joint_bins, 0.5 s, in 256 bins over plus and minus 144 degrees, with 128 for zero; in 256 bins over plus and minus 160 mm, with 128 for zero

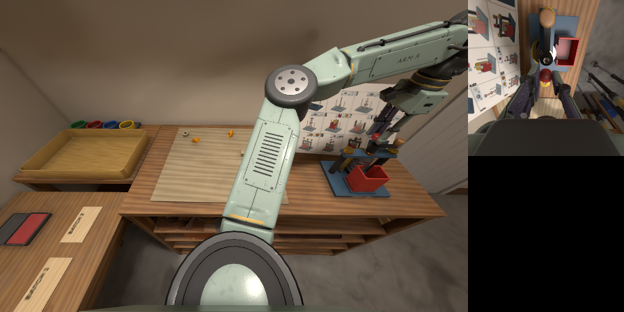R joints 13 113 85 67 -111 -104 5, 606 -451 1021, -1 1 -100, -100 -3 1, 22. Torso joints 609. Base. Head 0 49. Camera 234 0 1336, 66 0 -75, 0 -100 0

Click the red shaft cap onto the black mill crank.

130 127 129 126 129 129 128 26 128 128 128 128 128 128
